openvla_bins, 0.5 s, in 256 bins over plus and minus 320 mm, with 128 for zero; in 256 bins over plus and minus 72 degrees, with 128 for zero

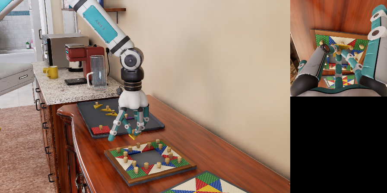R -39 118 1085, 1 96 28, 93 10 -37, 10, tips 0 -12 148, 104 -34 136, 8 11 148, -8 11 147, -104 -34 137. Camera 499, -1 -96 -28

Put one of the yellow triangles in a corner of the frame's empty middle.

129 140 112 128 126 128 0 128 128 128 128 128 128 128 128 128 128 128 128 128 128 128
